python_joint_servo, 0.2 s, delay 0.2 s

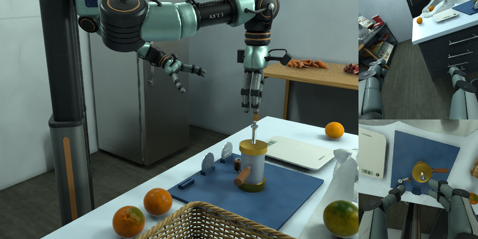R joints -1 61 108 61 -97 137, 409 -460 233, 1 0 -100, -53 -85 0, 46, tips 0 -35 146, 12 29 147, -12 28 147. L joints -33 41 98 122 -31 -33, 392 300 114, 68 -58 -44, -73 -58 -36, 126, tips 0 75 145, 12 -74 147, -12 -74 147. Torso joints 931. Base. Camera 91 -1343 510, 14 94 -33, 99 -15 -1
right.servo_j([-0.026, 1.062, 1.879, 1.073, -1.687, 2.396])
right.gripper.move(0.046)
right.move_thumb(0.000, -0.035, 0.146)
right.move_index(0.012, 0.029, 0.147)
right.move_middle(-0.012, 0.028, 0.147)
left.servo_j([-0.585, 0.718, 1.716, 2.124, -0.538, -0.581])
left.gripper.move(0.126)
left.move_thumb(0.000, 0.075, 0.145)
left.move_index(0.012, -0.074, 0.147)
left.move_middle(-0.012, -0.074, 0.147)
torso.move(0.931)
base.move(0.000, 0.000, 0.000)

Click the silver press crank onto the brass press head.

right.servo_j([0.035, 0.805, 1.948, 0.854, -1.856, 1.604])
right.gripper.move(0.029)
right.move_thumb(0.000, -0.025, 0.146)
right.move_index(0.012, 0.024, 0.147)
right.move_middle(-0.012, 0.024, 0.147)
left.servo_j([-0.585, 0.718, 1.717, 2.123, -0.537, -0.580])
